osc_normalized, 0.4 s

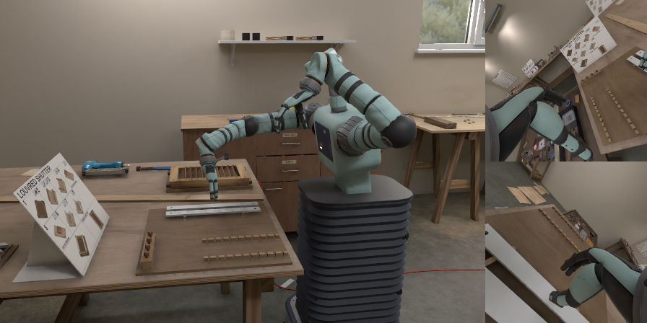R 566 91 887, -1 0 -100, -1 100 0, 39, tips 13 13 104, 20 65 105, 5 65 105. L 342 377 1199, 0 0 -100, -94 -34 1, 81, tips 13 10 103, 18 -89 104, 3 -90 105. Base. Camera 629 1553 1441, -11 -95 -28, -99 12 0

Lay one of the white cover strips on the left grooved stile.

[0.001, 0.010, -0.168, -0.012, -0.001, 0.018, 0.04, 0.000, 0.000, 0.000, 0.000, 0.000, 0.000, 0.000, 0.000, 0.000, -0.001, -0.005, 0.002, 0.000, 0.000, 0.000, -1.00, 0.000, 0.000, 0.000, 0.000, 0.000, 0.000, 0.000, 0.000, 0.000, 0.000, 0.000, 0.000]
